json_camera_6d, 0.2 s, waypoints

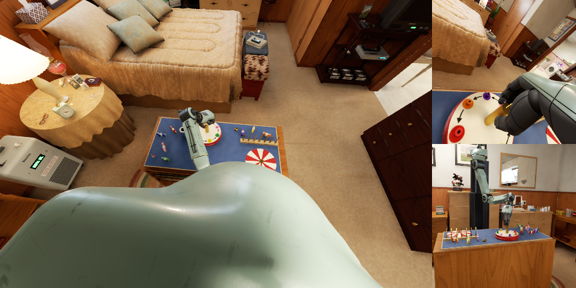R -64 -135 988, 4 44 90, 69 -66 30, 29, tips 19 31 149, 31 79 150, 9 80 150, -13 50 73. Base. Head 21 62. Camera 1696, 0 -48 -88
{"arm": {"position": [-0.064, -0.135, 0.988], "rotation": [-0.721, -0.608, 0.332, 0.692, -0.658, 0.297], "gripper": 0.029, "thumb": [0.019, 0.031, 0.149], "index": [0.031, 0.079, 0.150], "middle": [0.009, 0.080, 0.150], "ring": [-0.013, 0.050, 0.073]}, "base": [0.000, 0.000, 0.000], "head": [0.374, 1.081]}

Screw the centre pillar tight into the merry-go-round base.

{"arm": {"position": [-0.064, -0.135, 0.989], "rotation": [-0.973, -0.205, 0.104, 0.229, -0.880, 0.416], "gripper": 0.029, "thumb": [0.019, 0.032, 0.149], "index": [0.031, 0.079, 0.150], "middle": [0.009, 0.080, 0.150], "ring": [-0.013, 0.049, 0.079]}, "base": [0.001, 0.000, 0.001], "head": [0.372, 1.081]}
